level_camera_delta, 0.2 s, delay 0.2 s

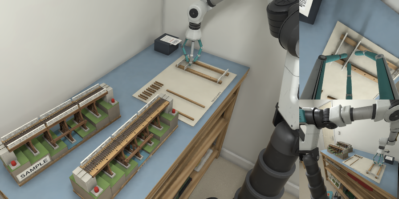R 233 775 1229, -1 100 0, 80 0 -60, 35, tips 0 -13 200, 25 14 199, -25 14 200. Base. Camera 817, 0 66 75, 100 0 0

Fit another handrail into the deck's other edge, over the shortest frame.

R500508500500500500501t500499500i500500500m500500500 B500500500
